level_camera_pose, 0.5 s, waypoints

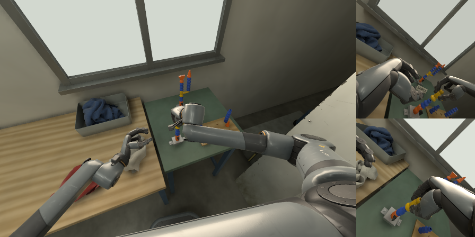R -3 559 424, 0 100 6, -41 -6 91, 10, tips 17 34 123, 25 60 124, 6 60 124, -14 43 56. L -143 547 343, 85 18 50, 51 0 -86, 33, tips 17 -22 124, 26 -72 125, 6 -72 125, -13 -40 67. Base. Head -10 51. Camera 1542, 0 78 63, 100 0 0
R499640356500600506459494591010t500500500i500500500m500500500r500500500 L464637336585518550551500414033t500500500i500500500m500500500r500500500 B500500500 E500500

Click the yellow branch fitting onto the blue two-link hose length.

R499645356499600509451492587000t503523492i499488496m500489495r500499500 Li499500500 E499500
